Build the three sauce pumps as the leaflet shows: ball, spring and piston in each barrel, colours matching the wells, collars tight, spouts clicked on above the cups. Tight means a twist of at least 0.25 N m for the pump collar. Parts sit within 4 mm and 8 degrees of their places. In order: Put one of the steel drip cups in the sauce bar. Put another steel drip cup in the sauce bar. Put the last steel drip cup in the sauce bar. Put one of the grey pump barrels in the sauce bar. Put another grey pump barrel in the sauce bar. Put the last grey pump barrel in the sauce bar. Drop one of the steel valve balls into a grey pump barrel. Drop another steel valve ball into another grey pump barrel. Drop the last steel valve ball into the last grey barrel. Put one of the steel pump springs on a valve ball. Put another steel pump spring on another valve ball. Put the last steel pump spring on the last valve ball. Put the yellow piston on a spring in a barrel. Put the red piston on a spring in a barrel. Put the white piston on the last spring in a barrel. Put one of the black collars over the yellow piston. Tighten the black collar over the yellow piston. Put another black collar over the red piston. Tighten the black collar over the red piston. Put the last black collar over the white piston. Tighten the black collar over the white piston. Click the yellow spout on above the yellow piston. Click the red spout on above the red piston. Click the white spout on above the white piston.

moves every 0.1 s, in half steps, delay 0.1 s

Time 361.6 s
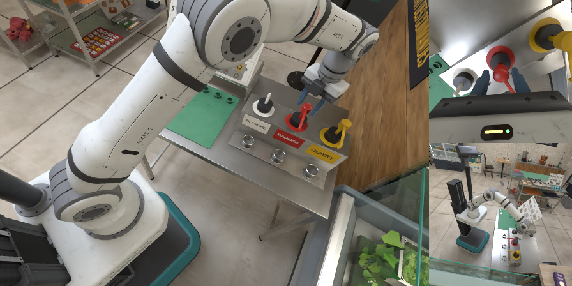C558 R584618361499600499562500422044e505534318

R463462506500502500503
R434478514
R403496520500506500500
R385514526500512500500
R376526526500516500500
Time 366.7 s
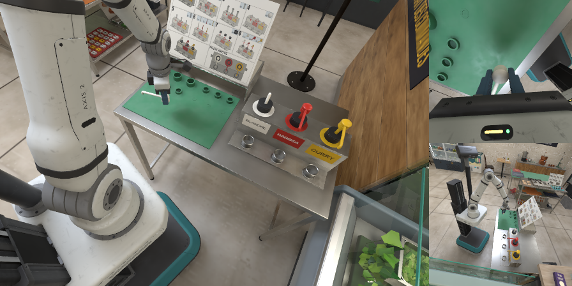C558 R472645385499600500525500403030e457515325

R626444483499438497500
R628446484499438497500
R628446484501436498500
R628446484500436500500
R628448484498436499500
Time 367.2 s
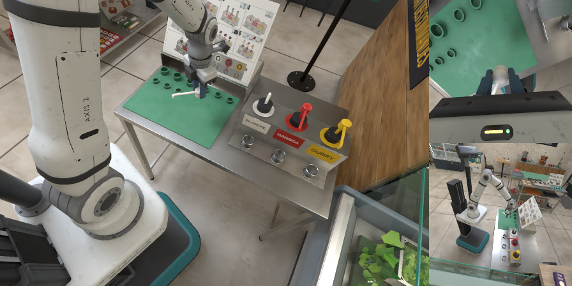C558 R504631381499600501571501430030e466515318

R629448482499438497500
R631450483499438497500
R631452483498438499500
R628458484498442499500
R618468486500456500500
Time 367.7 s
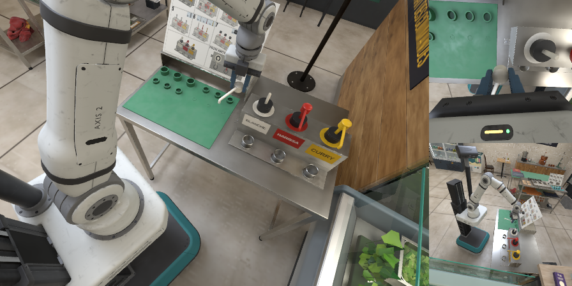C558 R536618377499600500597501476030e479519318

R600476488501472498500
R571492491499486497500
R544506494
R520508498
hold
